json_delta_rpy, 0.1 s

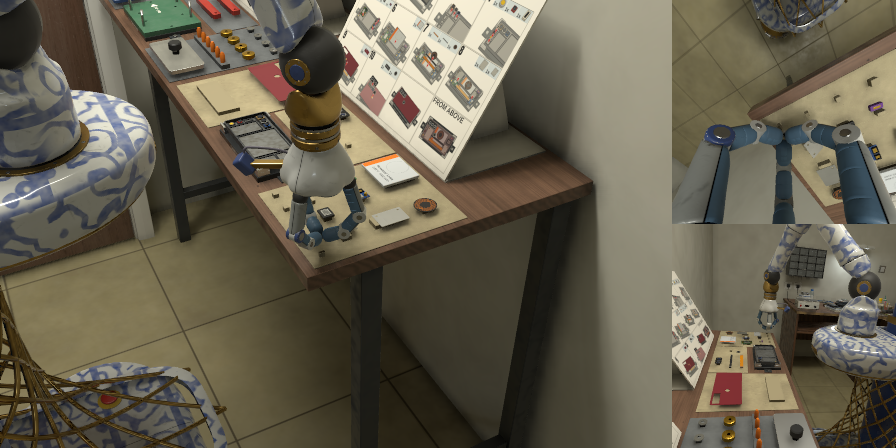R 366 -266 827, 1 -1 -100, 86 50 0, 5, tips 0 -10 133, 9 5 133, -9 5 134. Base. Camera 36 -980 1436, 36 72 -60, 89 -45 -2

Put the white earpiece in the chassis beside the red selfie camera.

{"arm": {"position": {"x": 1.9, "y": 15.1, "z": 2.8}, "rotation": {"roll": 0.0, "pitch": 0.2, "yaw": 0.0}, "grip": 0.00}}
